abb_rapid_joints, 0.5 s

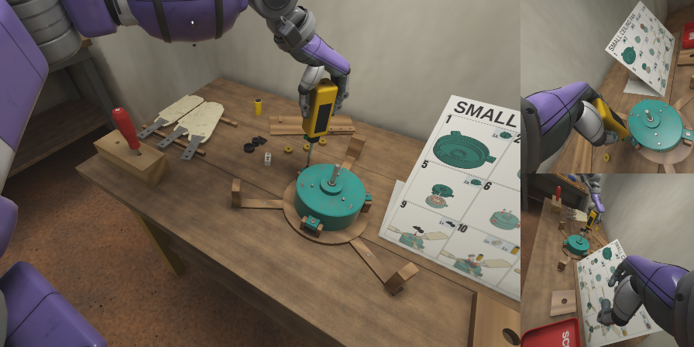R joints 102 75 -43 99 108 -88 -26, 462 -332 322, 0 0 -100, 61 79 0, 16, tips 17 25 106, 17 69 108, 6 44 74, -10 40 66. L joints 131 52 -101 94 100 -53 0, 578 170 221, -3 -1 -100, -75 66 1, 36, tips 15 -20 125, 21 -71 126, 4 -71 125, -12 -67 122. Torso joints 410. Base. Head 32 47. Camera 161 43 491, 58 36 -73, 53 -85 0
T_ROB_R: MoveAbsJ [101.5,74.9,-42.9,98.5,108.1,-88.4,-25.6], vmax, fine, tool0;
T_ROB_R: g_MoveTo 15.8;
T_ROB_R: Set_thumb [16.7,25.3,106.2];
T_ROB_R: Set_index [17.3,68.7,107.9];
T_ROB_R: Set_middle [6.3,43.5,74.0];
T_ROB_R: Set_ring [-9.9,40.5,66.0];
T_ROB_L: MoveAbsJ [131.4,52.0,-101.1,94.2,99.6,-52.8,0.4], vmax, fine, tool0;
T_ROB_L: g_MoveTo 36.3;
T_ROB_L: Set_thumb [15.4,-19.8,124.7];
T_ROB_L: Set_index [20.9,-71.0,125.7];
T_ROB_L: Set_middle [3.6,-71.1,125.4];
T_ROB_L: Set_ring [-11.7,-67.1,121.7];
Set_torso [410.5];
Set_base [0.0,0.0,0.0];
Set_head [32.3,46.9];

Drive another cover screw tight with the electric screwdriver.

T_ROB_R: MoveAbsJ [101.6,74.9,-42.9,98.5,108.1,-88.5,-25.7], vmax, fine, tool0;
T_ROB_R: g_MoveTo 16.1;
T_ROB_R: Set_thumb [16.6,25.3,106.1];
T_ROB_R: Set_index [17.3,68.6,107.9];
T_ROB_R: Set_middle [6.3,43.1,73.6];
T_ROB_R: Set_ring [-9.9,40.5,66.1];
T_ROB_L: MoveAbsJ [120.3,35.7,-86.1,58.2,124.9,-89.1,-76.1], vmax, fine, tool0;
T_ROB_L: g_MoveTo 21.2;
T_ROB_L: Set_thumb [16.4,-46.7,117.7];
T_ROB_L: Set_index [20.3,-54.9,121.7];
T_ROB_L: Set_middle [4.1,-62.3,122.5];
T_ROB_L: Set_ring [-11.3,-65.6,121.4];
Set_base [0.2,0.1,0.0];
